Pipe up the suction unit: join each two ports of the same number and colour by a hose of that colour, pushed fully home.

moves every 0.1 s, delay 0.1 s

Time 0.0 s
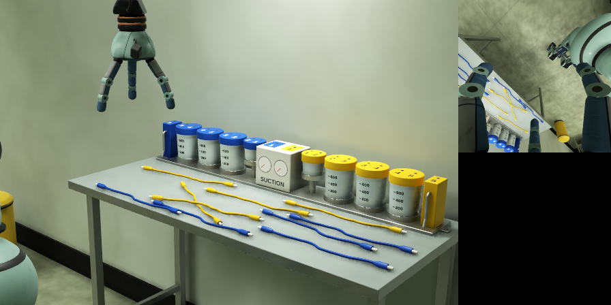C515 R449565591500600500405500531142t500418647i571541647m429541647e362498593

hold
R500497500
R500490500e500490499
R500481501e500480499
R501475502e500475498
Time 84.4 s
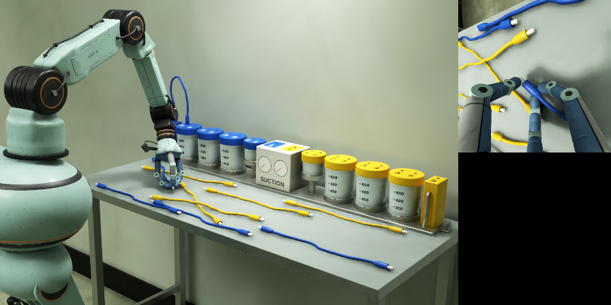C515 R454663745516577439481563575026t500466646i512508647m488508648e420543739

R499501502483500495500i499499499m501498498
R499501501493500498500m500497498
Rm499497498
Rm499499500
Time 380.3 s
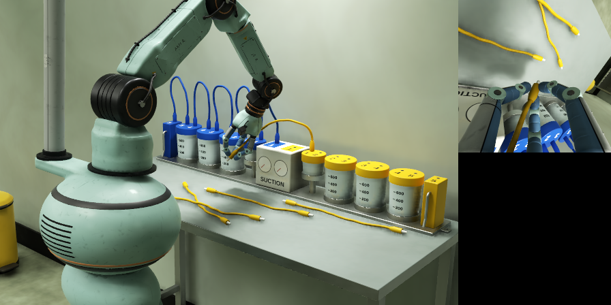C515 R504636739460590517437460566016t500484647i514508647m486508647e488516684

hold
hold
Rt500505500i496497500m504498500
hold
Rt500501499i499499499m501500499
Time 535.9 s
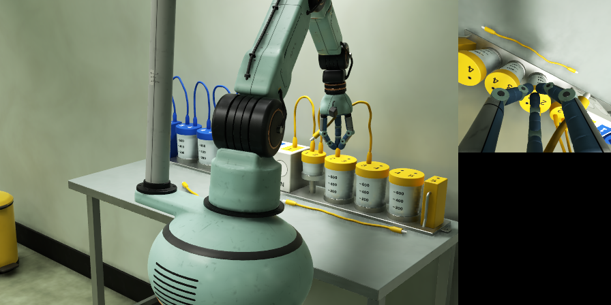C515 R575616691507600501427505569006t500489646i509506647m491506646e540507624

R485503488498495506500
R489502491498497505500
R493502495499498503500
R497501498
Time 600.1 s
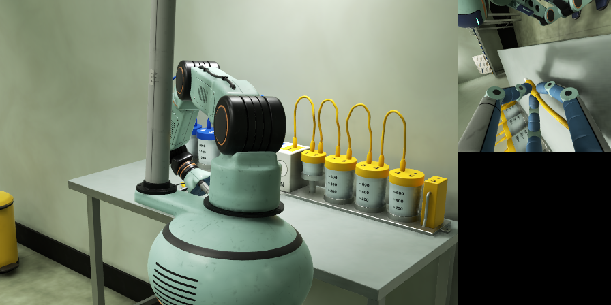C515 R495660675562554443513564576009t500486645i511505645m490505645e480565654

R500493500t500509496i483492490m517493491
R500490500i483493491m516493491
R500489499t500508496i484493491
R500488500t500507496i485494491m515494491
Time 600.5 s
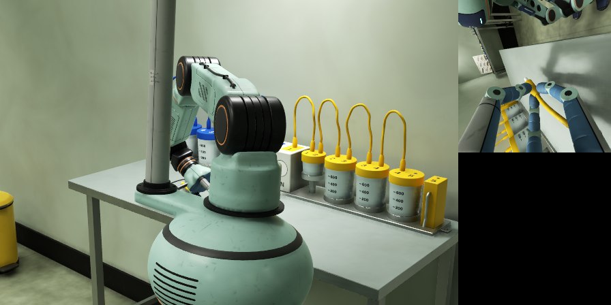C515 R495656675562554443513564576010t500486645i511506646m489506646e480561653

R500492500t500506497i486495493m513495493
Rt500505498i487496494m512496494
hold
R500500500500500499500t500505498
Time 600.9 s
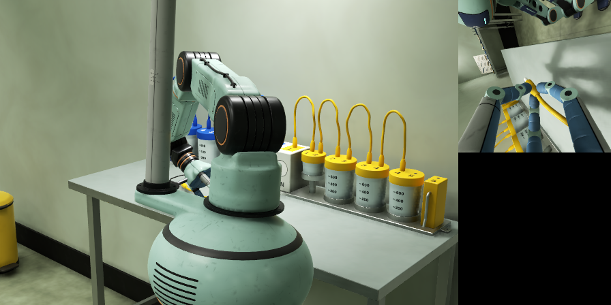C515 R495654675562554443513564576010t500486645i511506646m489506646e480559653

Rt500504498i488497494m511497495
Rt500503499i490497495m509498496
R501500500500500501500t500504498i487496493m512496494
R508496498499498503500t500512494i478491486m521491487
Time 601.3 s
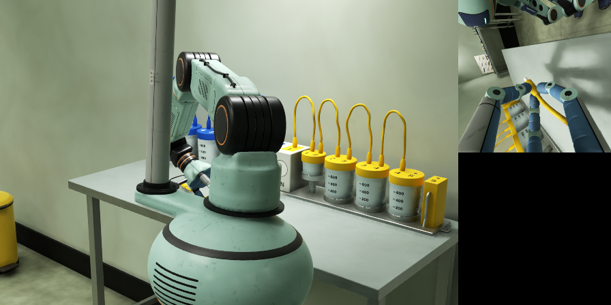C515 R495654675562554443513564575011t500485645i511506646m489506646e480559653

R517491496498495506500t500520488i470486476m529486477
R528484492498493510500m530486476
R537480490499492511500t500520488i471483477m529483477
R542477488504493506500
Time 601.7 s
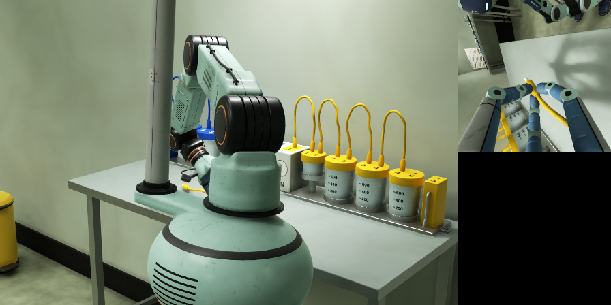C515 R507648672560561448498566575008t500488644i511506646m490506645e488544652

R545476487510496501500
R545477487513498497500
R546477487515500495500
R545478488516500494500
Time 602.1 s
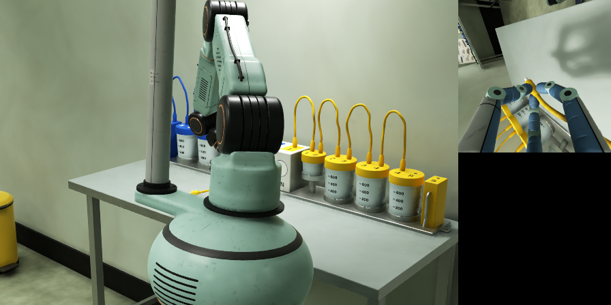C515 R527638666564567462496552585008t500487644i511505646m490505645e499524644

R546477487517500494500
R546478487516500494500
R546479487516501495500
R546480488515501497500
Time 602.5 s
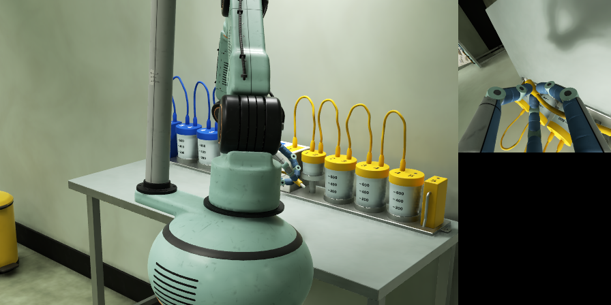C515 R547629661569569478500530595008t500487644i511505646m490505645e510509634

R548481487514500498500
R547483487512500500500
R548483487512500501500
R549484487511501503500
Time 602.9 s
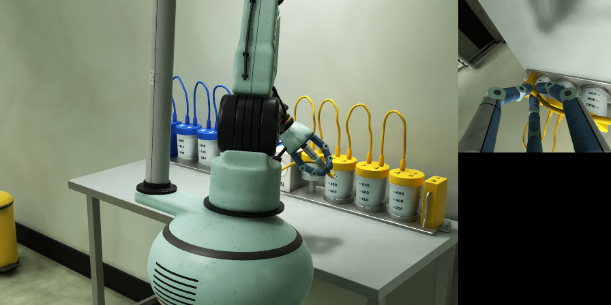C515 R568621656569572492501511599008t500487644i511505646m490505645e522499621

R549486487510500504500
R550487487509500505500
R550487487509500506500
R549487488509500507500
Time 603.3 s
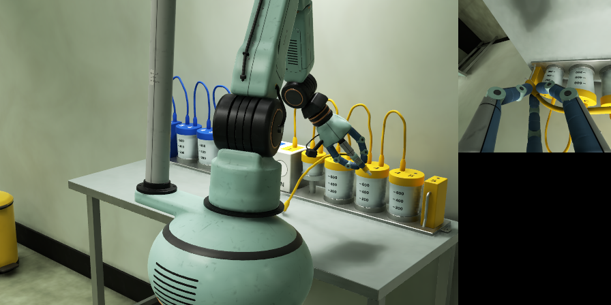C515 R590616650564577503501496600008t500487644i511505646m490505645e532492608

R549488487508500507500
R549490485505500507500
R548491482501501507500
R542496478494502507500
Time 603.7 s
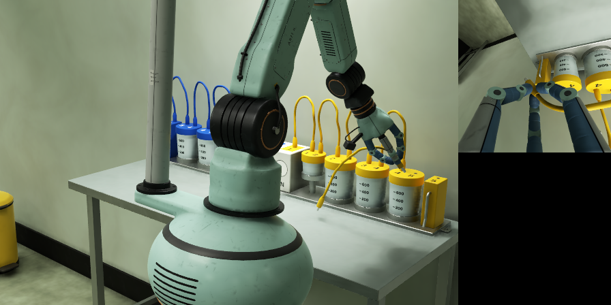C515 R611611643555583508502489599008t500487644i511505646m490505645e540491598

R531501477489502507500
R517502485491501505500
R504501495
hold
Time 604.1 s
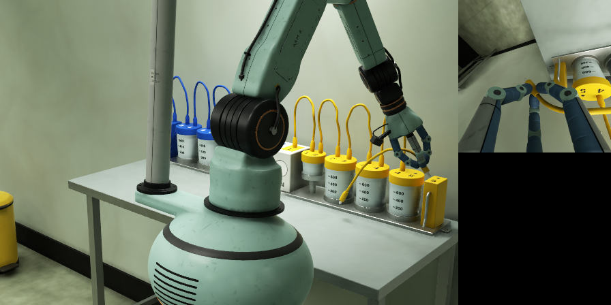C515 R620612636548588498505500600008t500487644i511505646m490505645e545493598

hold
hold
hold
hold
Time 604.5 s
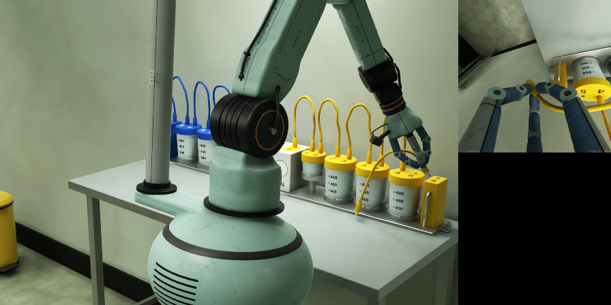C515 R620612636549587498505500600008t500487644i511505646m490505645e545493598

R505505493496500506500
R510510487493499513500
R509512490495497517500
R506511497499494518500
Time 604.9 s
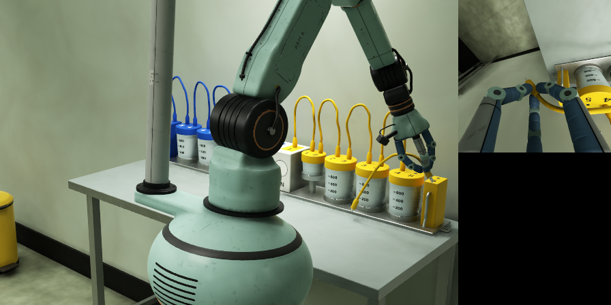C515 R622615632534594492502507600008t500487644i511505646m490505645e551496599

R502509503503492517500
R501506508506492515500
R503503514509491513500
R505501517511490511500
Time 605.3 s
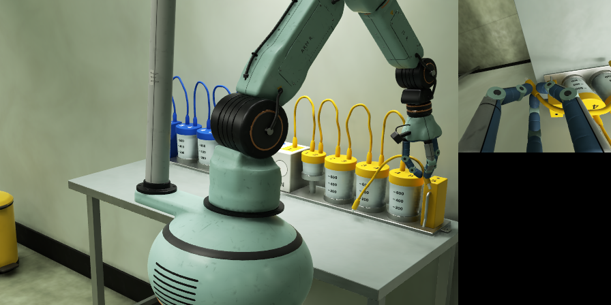C515 R622618636512599503489498599008t500487644i511505646m490505645e558500598

R506499519513490509500
R507497520514491507500
R509495521516491505500
R512493521516490503500
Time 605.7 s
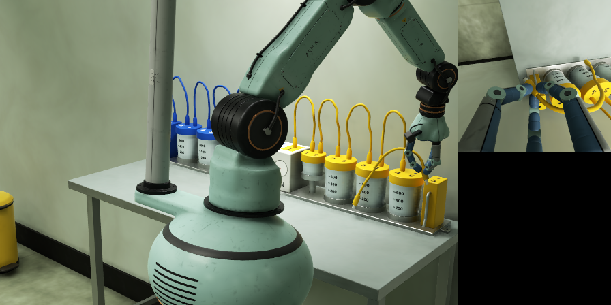C515 R625617645500597524476476594008t500487644i511505646m490505645e564504597

R514492521516490501500
R514493521516490501500
R516495520514488502500
R518498519511486504500
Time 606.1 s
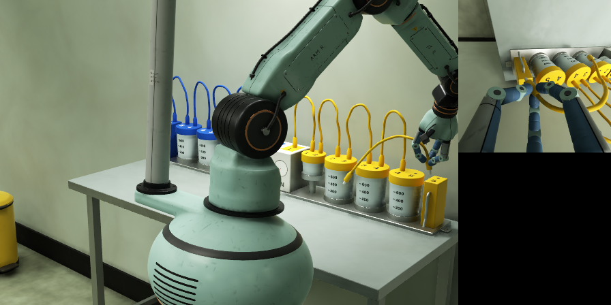C515 R632614655492589544462456581008t500487644i511505646m490505645e571510597

R518502516507485505500
R518505514503484506500
R517506513502483506500
R516506512502483506500
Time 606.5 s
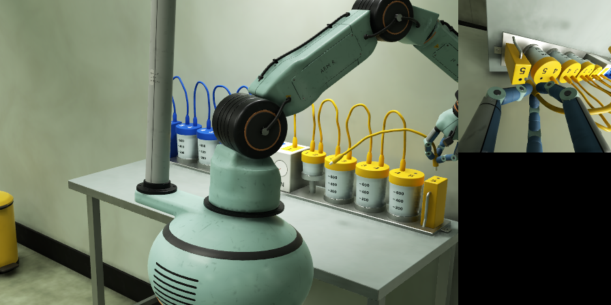C515 R639615661473585546448447567008t500487644i511505646m490505645e583527600

R514505509501486505500
R510503507501491503500
R504501504501496501500
R501500501
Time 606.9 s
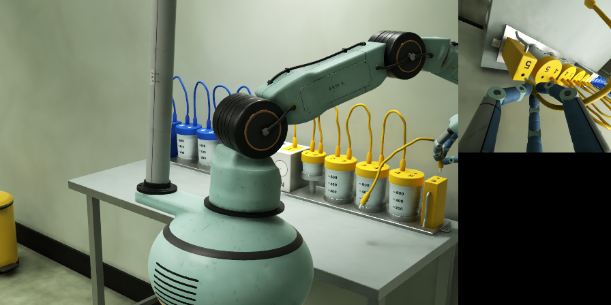C515 R643617664462583542441444558008t500487644i511505646m490505645e589543603

hold
hold
hold
hold
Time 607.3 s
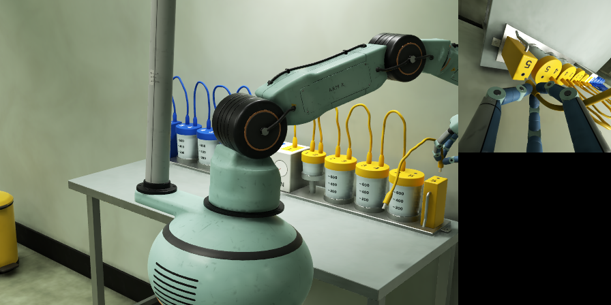C515 R643616664463583542441444558008t500487644i511505646m490505645e590543603

hold
hold
hold
hold
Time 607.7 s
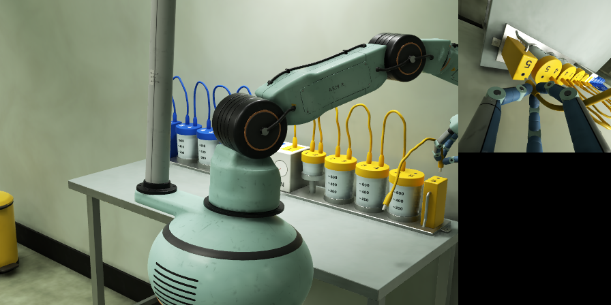C515 R643616664463583542441444558008t500487644i511505646m490505645e590543603

hold
hold
hold
R500503501497499500500
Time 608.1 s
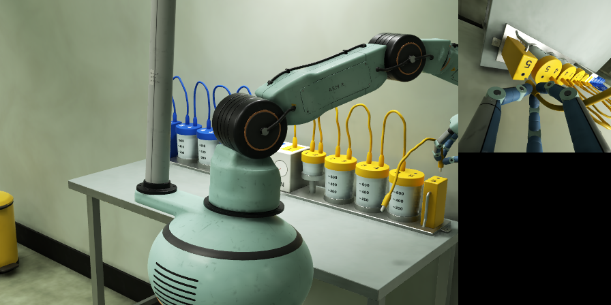C515 R643616664463583542441444558008t500487644i511505646m490505645e590543603

R499505502494499499500
R499506502493500498500
R499506502494500498500
R499506504496500499500
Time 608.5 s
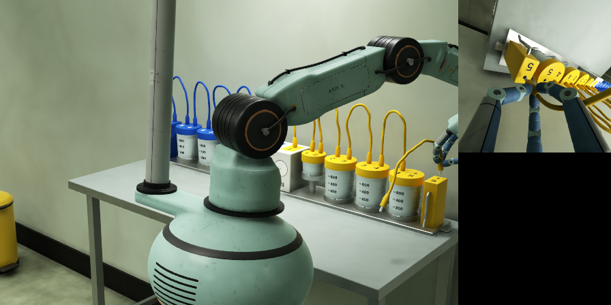C515 R642619665464587534439450562008t500487644i511505646m490505645e589545605

R499506505
R499506505
R500506505
R500505505
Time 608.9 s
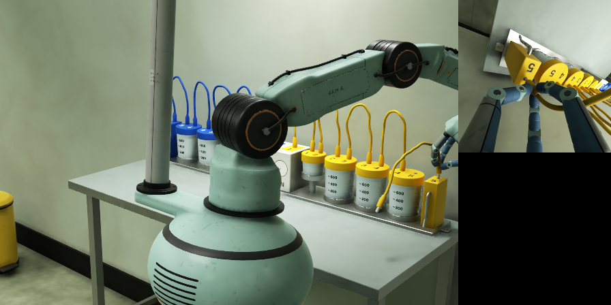C515 R642622667464587533439452563008t500487644i511505646m490505645e589548607

R499504504
hold
hold
R500502502
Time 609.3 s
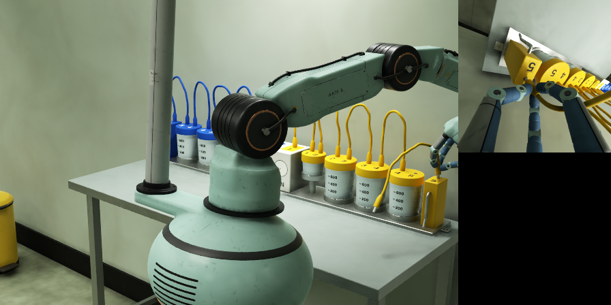C515 R642622667465588533439452563008t500487644i511505646m490505645e589549607

hold
hold
hold
hold
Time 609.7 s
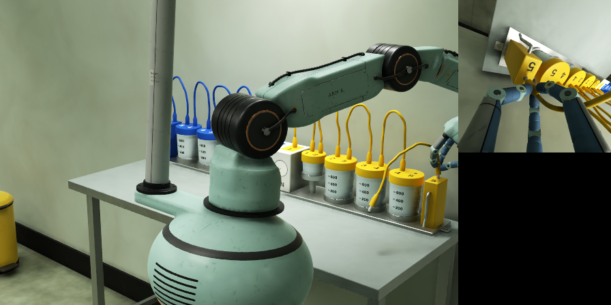C515 R642622668465588533439452563008t500487644i511505646m490505646e589549608

hold
hold
hold
hold
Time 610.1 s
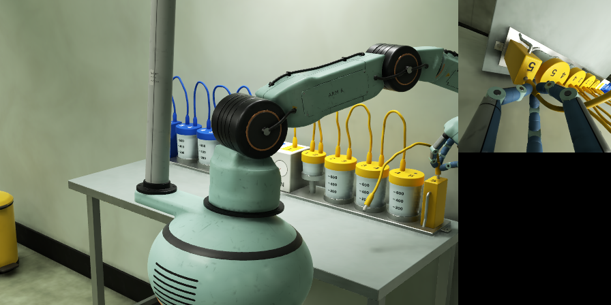C515 R642622668465588533439452563008t500487644i511505646m490505646e589549608

hold
hold
hold
R500504500
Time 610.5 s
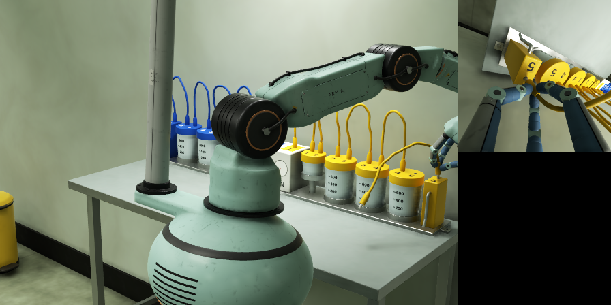C515 R642622668465588533439452563008t500487644i511505646m490505646e589549608

R500505500501500501500
R501505500501500503500
R502506499502500505500
R504506500502500507500
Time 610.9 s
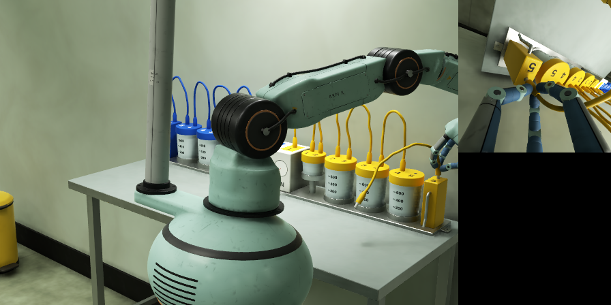C515 R642623667461586534441449562008t500488644i511505646m490506646e591554607

R503505499502500507500
hold
hold
R499505501500500501500
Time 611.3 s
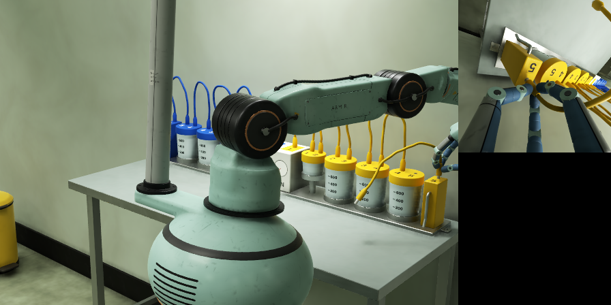C515 R643623667457583536444444561008t500488644i511505646m490506646e593564606

hold
hold
hold
hold
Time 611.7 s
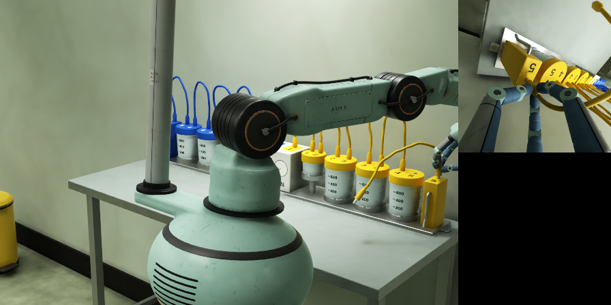C515 R643623667456582536444444561008t500488644i511506646m490506646e593565606

R500504501
Rt500522486i467482472m531482472
R500507501t500529479i461478460m538478461
R499510501t500530478i460478458m539477459
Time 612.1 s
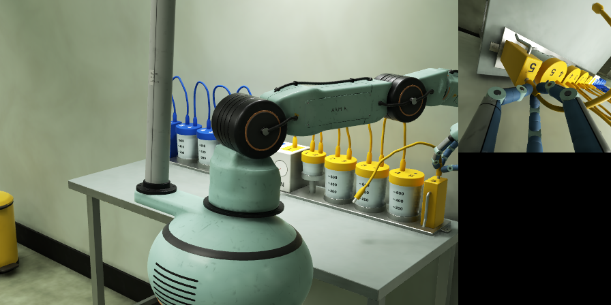C515 R643623667456582536444444561007t500489643i511506646m490506645e593567606

R499512500m539477458
R499511501i460477458
R500513501i460477457
R500514501
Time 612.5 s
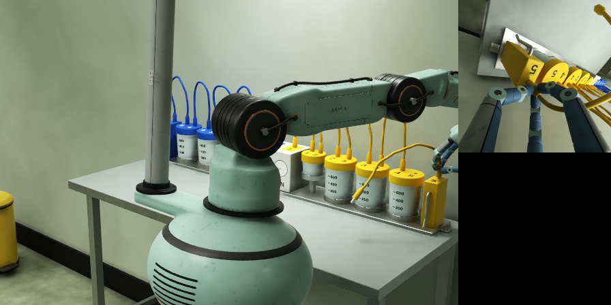C515 R643625666456582536444444561007t500490643i511507646m491507645e593567606

R499515501
R499515502
R499516502t500527479i459475456m539474457
R499516502
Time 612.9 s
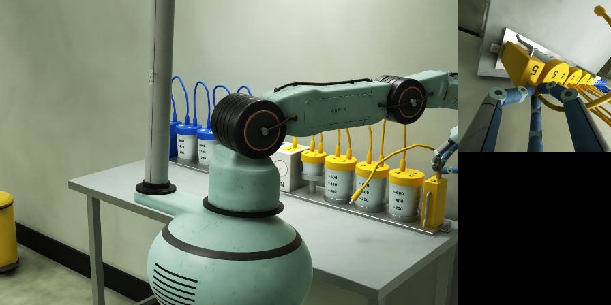C515 R643626666456582536444444561007t500491642i511507646m491508645e593568606

R499514502
R499515502t500528479i458475454m540474455
hold
hold
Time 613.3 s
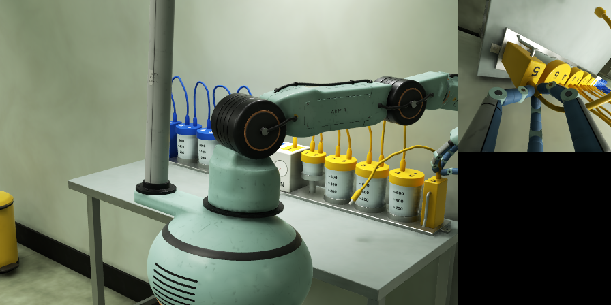C515 R643626666456582536444444561007t500492642i511508646m491509645e593568606

hold
hold
hold
hold
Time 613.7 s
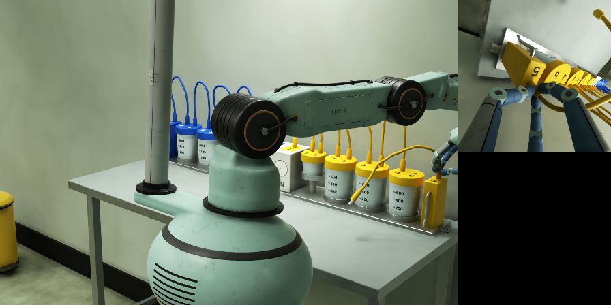C515 R643626666456582536444444561007t500492642i511508646m491509645e593568606

hold
hold
hold
hold
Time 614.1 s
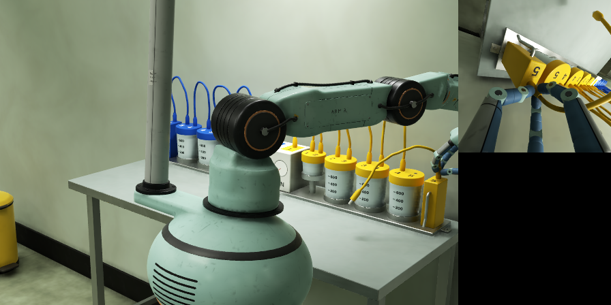C515 R643626666456582536444444561007t500492642i511508646m491509645e593568606

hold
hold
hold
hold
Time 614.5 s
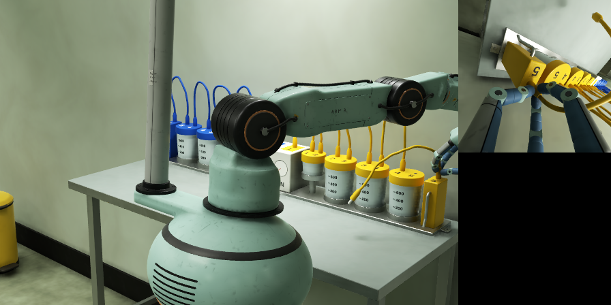C515 R643626666456582536444444561007t500492642i511508646m491509645e593568606

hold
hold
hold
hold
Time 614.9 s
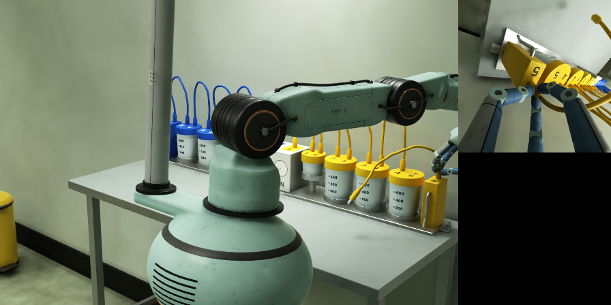C515 R643626666456582536444444561007t500492642i511508646m491509645e593568606

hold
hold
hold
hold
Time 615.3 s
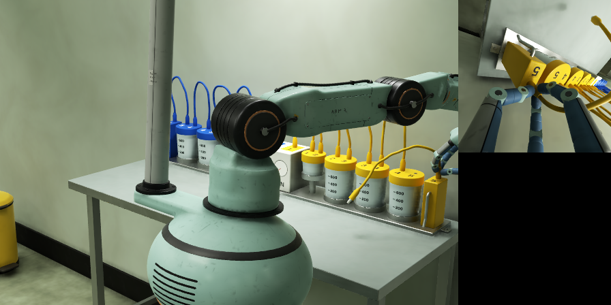C515 R643626666456582536444444561007t500492642i511508646m491509645e593568606

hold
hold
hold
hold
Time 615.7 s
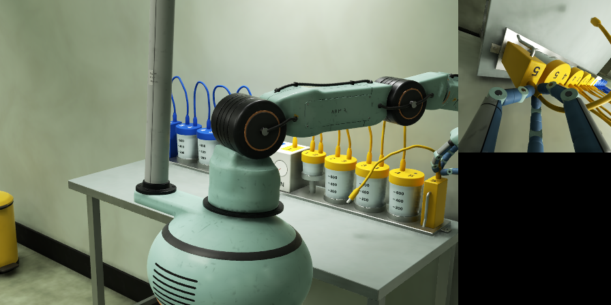C515 R643626666456582536444444561007t500492642i511508646m491509645e593568606

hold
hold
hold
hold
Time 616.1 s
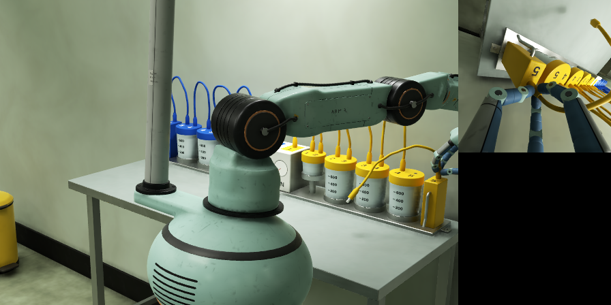C515 R643626666456582536444444561007t500492642i511508646m491509645e593568606

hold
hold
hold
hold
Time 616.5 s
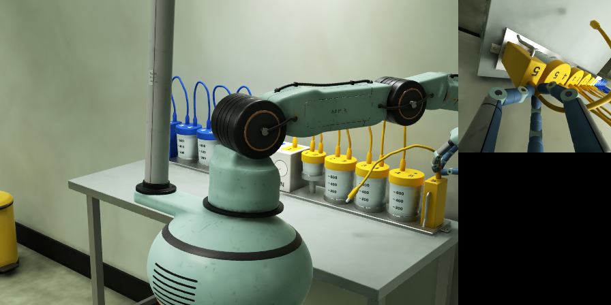C515 R643626666456582536444444561007t500492642i511508646m491509645e593568606

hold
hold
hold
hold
